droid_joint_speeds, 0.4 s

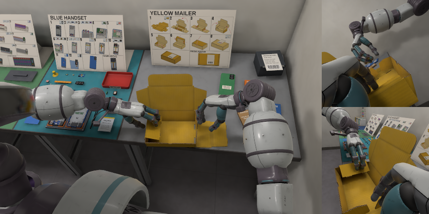R joints 44 45 -15 96 93 -90 -29, 596 -284 104, -38 24 -89, 49 87 3, 32, tips 21 32 153, 30 84 155, 6 84 154. L joints 73 48 -81 112 89 -23 -34, 566 -30 55, 10 -41 -91, -20 88 -42, 48, tips 22 -29 152, 30 -96 154, 6 -98 154. Torso joints 494. Base. Camera 22 -358 986, 55 25 -79, 29 -95 -10

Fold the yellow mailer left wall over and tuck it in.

[-0.18, -0.04, 0.21, -0.14, 0.16, 0.12, 0.34, 0.73, 0.000, 0.000, 0.000, 0.000, 0.000, 0.000, 0.000, 0.000, 0.000, 0.00, 0.00, 0.00, 0.00, 0.00, 0.00, 0.00, 0.72, 0.000, 0.000, 0.000, 0.000, 0.000, 0.000, 0.000, 0.000, 0.000, 0.000, 0.000, 0.000, 0.000]
